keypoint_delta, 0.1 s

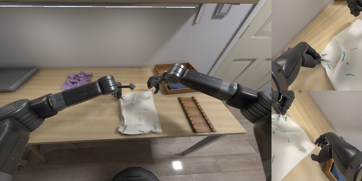R 115 444 436, 0 100 3, -49 -3 87, 40, tips 15 19 124, 21 75 125, 4 75 125, -12 75 122, -28 77 109. L -103 469 403, 0 100 2, 2 2 -100, 0, tips 14 -38 125, 23 -50 126, 3 -50 125, -12 -47 122, -28 -49 109. Base. Head -3 36. Camera 498, 1 72 69, 100 -1 0

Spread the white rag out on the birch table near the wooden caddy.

R495512503496500497506500502t500500500i499501500m501500499r500500500l500500499 L494500510500501503504500502t502486495i498509497m500502499r500500500l500500500 B500500500 E500500
